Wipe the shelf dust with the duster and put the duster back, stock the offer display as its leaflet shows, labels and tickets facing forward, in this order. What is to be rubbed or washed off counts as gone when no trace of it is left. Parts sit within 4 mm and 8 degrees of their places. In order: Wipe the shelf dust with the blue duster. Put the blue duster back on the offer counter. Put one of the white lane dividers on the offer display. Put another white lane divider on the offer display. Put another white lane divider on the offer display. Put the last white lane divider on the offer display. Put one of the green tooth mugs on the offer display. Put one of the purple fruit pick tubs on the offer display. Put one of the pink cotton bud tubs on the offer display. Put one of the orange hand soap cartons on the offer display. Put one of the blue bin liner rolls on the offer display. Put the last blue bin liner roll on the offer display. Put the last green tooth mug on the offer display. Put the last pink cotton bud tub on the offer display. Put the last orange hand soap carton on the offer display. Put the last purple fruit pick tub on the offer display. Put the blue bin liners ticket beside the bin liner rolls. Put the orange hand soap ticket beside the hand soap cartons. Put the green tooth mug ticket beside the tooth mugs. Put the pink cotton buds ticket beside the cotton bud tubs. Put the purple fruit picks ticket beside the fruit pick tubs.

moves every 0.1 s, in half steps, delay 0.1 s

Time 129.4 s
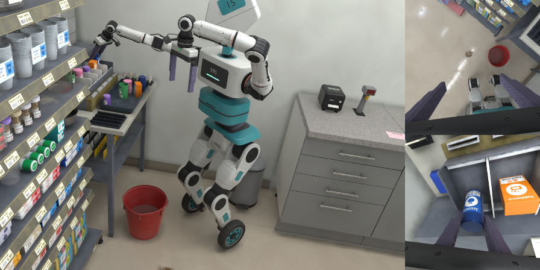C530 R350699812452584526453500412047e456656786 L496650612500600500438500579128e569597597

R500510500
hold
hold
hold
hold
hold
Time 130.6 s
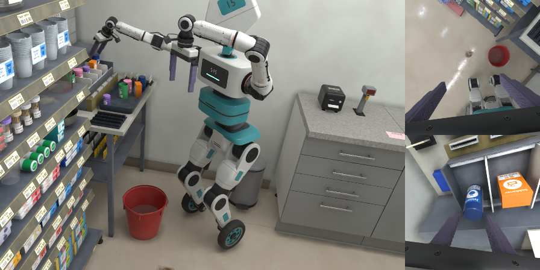C530 R351691812454585526451500413061e454653784 L496650612500600500438500579128e569597597

R565498493488528483500
R571510491487530481500
R568516490486530482500
R566520491484530482500
R564522490482528485500
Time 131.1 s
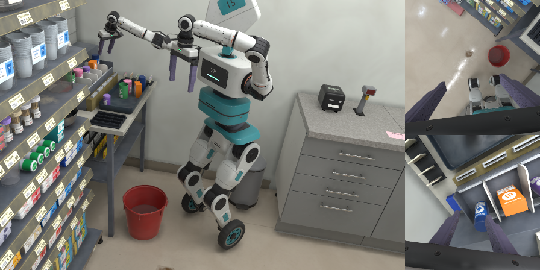C530 R370690809476594524429500430061e457652787 L496650612500600500438500579128e568597597

R564522490480528485500
R561520488480528485500
R559520487480530485500
R559522487479530488500
R559522487480528490500
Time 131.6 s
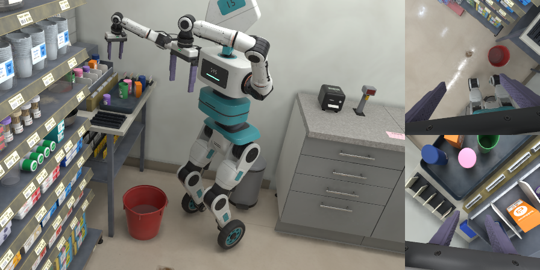C530 R387696806494599511412500453061e463653794 L496650612500600500438500579128e568597597

R559520487478528490500
R557520488476528491500
R557520488477528493500
R556520486477528495500
R556520486477528495500e560500535
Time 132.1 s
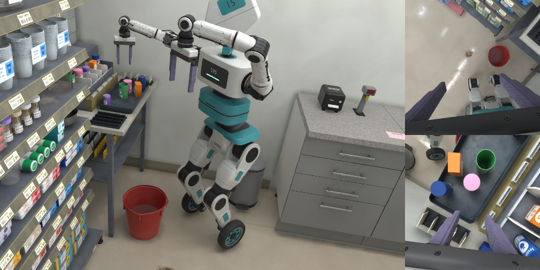C530 R403701803502600491402500479061e477651805 L496650612500600500438500579128e568597597

R554520484475530495500
R552520485476530497500
R554520486477528499500
R554520486475528502500
R554518486476528504500e583518523
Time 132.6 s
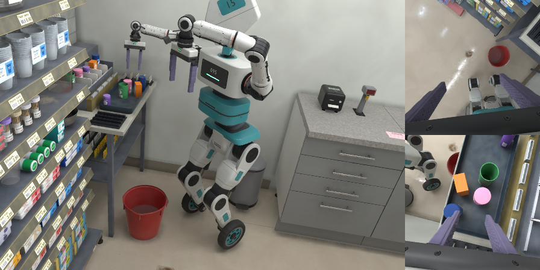C530 R418707799498595470400500507061e496652813 L496650612500600500438500579128e568597597

R553518487478526503500e582522517
R543516490484520503500e567516512
R532510494488514502500e550514505
R518506496
hold
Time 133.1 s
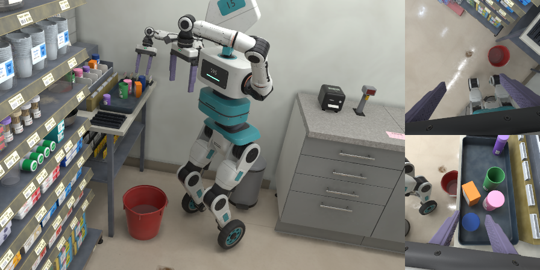C530 R430711796488589457404500526061e513656816 L496650612500600500438500579128e568598597

R500500500500500500500
hold
R498502501
R495520504
R493538504
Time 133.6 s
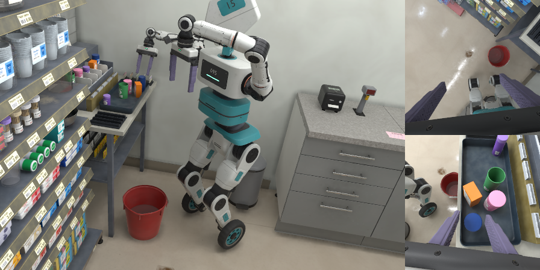C530 R430712796488589456404500526061e512657816 L496650612500600500438500579128e568598597

R495546504
R496546501
R498536501
R500524500e504514499
R500512500e504512499
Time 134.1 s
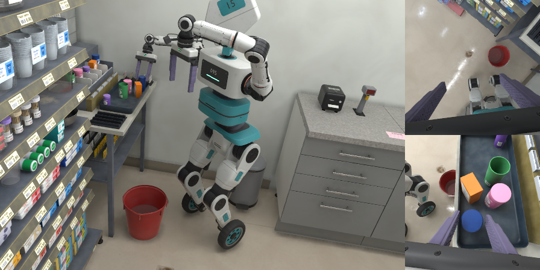C530 R429723797488589456404500526061e511658816 L496650612500600500438500579128e568598597

Re502502499
hold
R500500500500500500481
hold
hold
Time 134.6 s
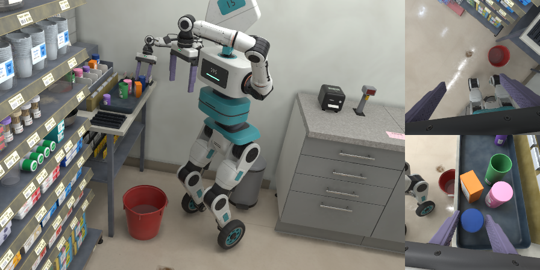C530 R429724797488589456404500526061e511660816 L496650612500600500438500579128e569597597

hold
hold
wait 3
R500472500
R498444501500502500500
R490430501500512500500
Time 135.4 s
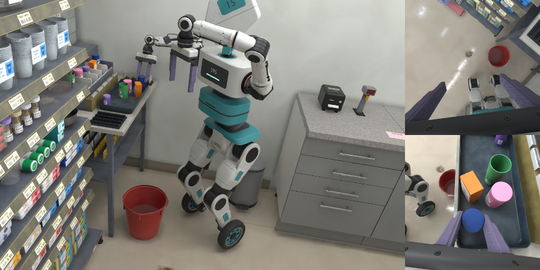C530 R429722797488589456404500526048e511659816 L496650612500600500438500579128e569597597

R476426504500522500500e492486501
R456430508500528500500
R440440511498532501500
R434450511498536501500
R432454512500536500500
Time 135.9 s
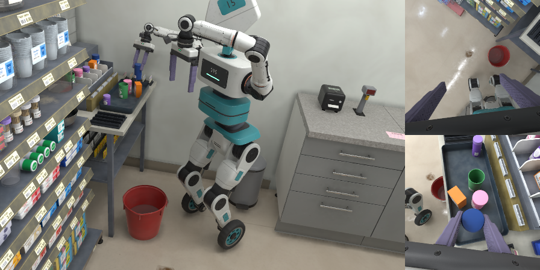C530 R420703799479589460411500546048e508654815 L496650612500600500438500579128e569597597

R430458512500534500500
R430464512501534502500
R428468513501536502500e452494488
R428468513501536502500e449498485
R427468514501534502500
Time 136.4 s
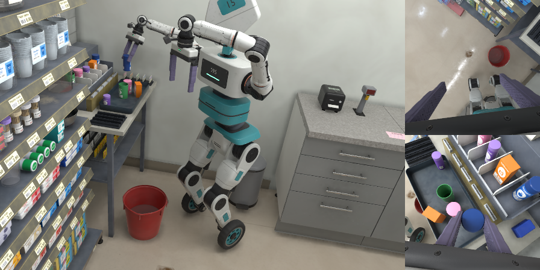C530 R400692802467589469432501573048e495650813 L496650612500600500438500579128e569597597

R425470516503534501500
R423472517503536501500
R423476515501536502500
R423478515501532502500
R427484515503530501500
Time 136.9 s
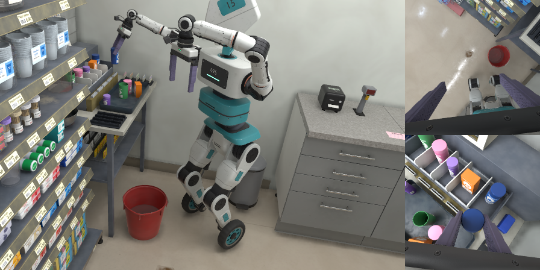C530 R377684806458589483463501593048e472651801 L496650612500600500438500579128e569597597

R445498512502524499500
R465504507501516502500
R483502506
R496500506503502501500
R498498501
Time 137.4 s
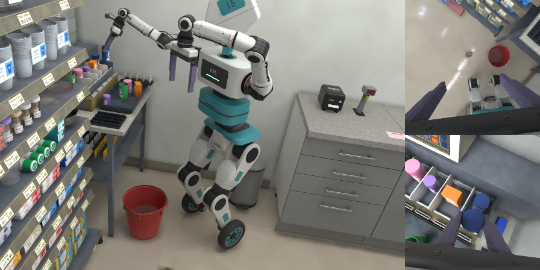C530 R367683808456589490478501598047e462653794 L496650612500600500438500579128e568597597

hold
hold
hold
hold
R496518501500498500500
R492536501
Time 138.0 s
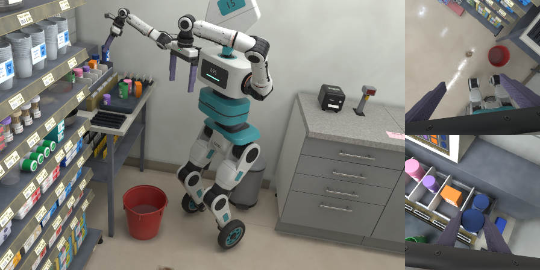C530 R366685808456589490478500597047e462653794 L496650612500600500438500579128e568597597

R492546501500498500500
R494550500
R498546501
R500538500
R501528502
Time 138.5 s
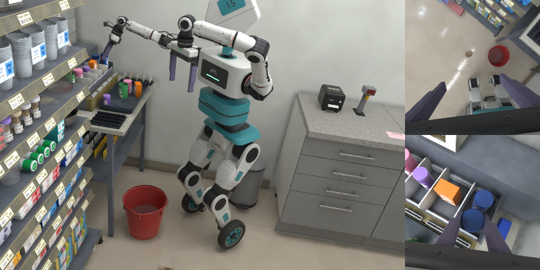C530 R365698809456589490477500597047e466653797 L496650612500600500438500579128e568597597

R502522499499500498511
R502510499
R500502500500500500500
hold
hold
